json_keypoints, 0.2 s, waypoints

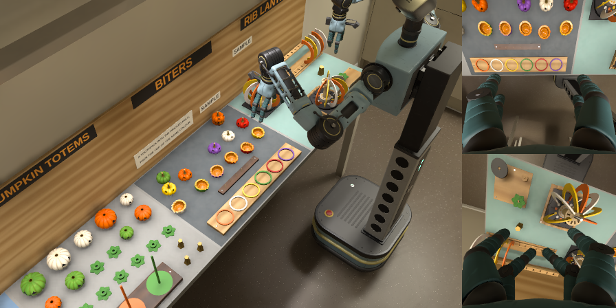R 407 -140 263, -1 -1 -100, -31 95 0, 87, tips 19 -52 131, 19 51 131, -19 13 131, -19 -12 131. L 338 458 340, 0 0 -100, 0 -100 0, 112, tips 19 66 131, 19 -66 131, -19 -66 131, -19 66 131. Base. Camera -385 1499 1514, 44 -50 -75, -76 -64 -2
{"right": {"points": [409.1, -139.1, 382.5, 424.2, -190.8, 262.6, 390.6, -89.3, 262.4], "thumb": [18.6, -51.8, 130.7], "index": [18.6, 51.3, 131.2], "middle": [-18.6, 12.9, 131.1], "ring": [-18.6, -12.4, 131.1]}, "left": {"points": [338.2, 458.3, 459.6, 338.4, 392.1, 339.8, 338.5, 523.8, 339.3], "thumb": [18.6, 66.1, 131.1], "index": [18.6, -66.1, 131.0], "middle": [-18.6, -66.1, 131.0], "ring": [-18.6, 66.1, 131.1]}, "base": [0.0, 0.0, 0.000]}

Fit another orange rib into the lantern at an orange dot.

{"right": {"points": [477.7, -176.0, 402.1, 487.3, -229.3, 282.5, 468.2, -124.4, 281.7], "index": [18.6, 51.4, 131.1], "middle": [-18.6, 12.6, 130.3], "ring": [-18.6, -12.7, 130.6]}, "left": {"points": [337.8, 458.3, 459.4, 338.1, 392.0, 339.7, 338.2, 523.7, 339.2]}, "base": [0.0, 0.1, 0.000]}
